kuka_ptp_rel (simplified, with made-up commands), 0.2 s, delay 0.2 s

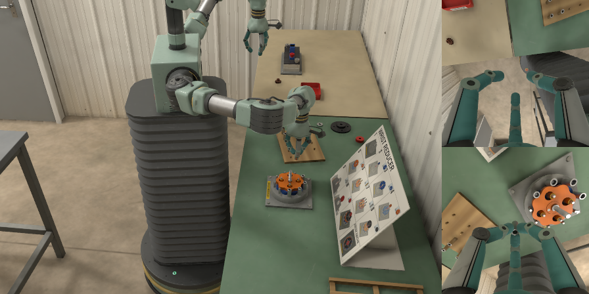R joints 102 47 -111 112 -114 89 15, 459 -238 986, 0 1 -100, -93 -37 -1, 8, tips 0 -12 146, 10 6 146, -12 6 146. L joints 142 52 -118 125 -90 104 -46, 354 251 1196, 0 0 -100, 23 -97 0, 45, tips 0 31 147, 27 -15 147, -27 -15 147. Torso joints 425. Base. Camera 169 -1532 1965, 0 81 -59, 100 -3 -4

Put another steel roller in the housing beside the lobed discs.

R: PTP_REL {A1 -1.98, A2 0.53, A3 -0.42, A4 -0.27, A5 -1.24, A6 -1.69, A7 0.36}
R: GRIP(0.0)
L: GRIP(45.3)
